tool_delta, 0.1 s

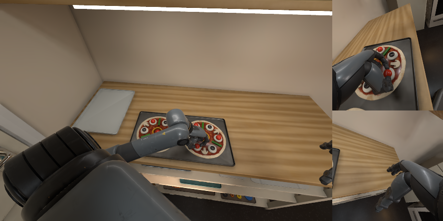R 446 357 128, 0 100 0, 71 0 71, 96, tips 17 -13 122, 29 106 123, 6 107 125, -18 107 121. L 150 578 288, 5 98 -20, -91 -4 -41, 10, tips 17 -27 108, 25 -63 109, 6 -44 69, -13 -41 62. Base. Head 38 48. Camera 1451, 0 74 67, 100 0 0

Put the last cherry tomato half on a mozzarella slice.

R500500500 L500500500500500500499t500501500i500500501m500500500r500500500 B500500500 E500500
